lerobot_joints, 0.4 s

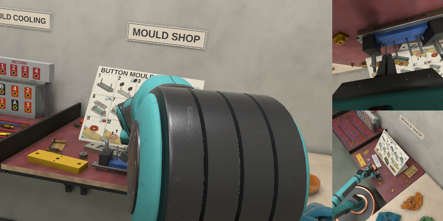R joints -38 -36 142 -25 33 35, 389 191 78, 66 23 -71, -33 95 0, 3. Base. Camera -396 -253 444, 87 42 -24, 46 -88 11
{"j1.pos": -38.0, "j2.pos": -35.8, "j3.pos": 142.3, "j4.pos": -25.1, "j5.pos": 33.1, "j6.pos": 35.1, "grip.pos": 3, "forward.pos": 0.0, "left.pos": 0.0, "turn_left.pos": 0.0}

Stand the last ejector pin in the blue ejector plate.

{"j1.pos": -38.1, "j2.pos": -35.8, "j3.pos": 142.3, "j4.pos": -25.2, "j5.pos": 33.0, "j6.pos": 35.3, "grip.pos": 16, "forward.pos": 0.0, "left.pos": 0.0, "turn_left.pos": 0.0}
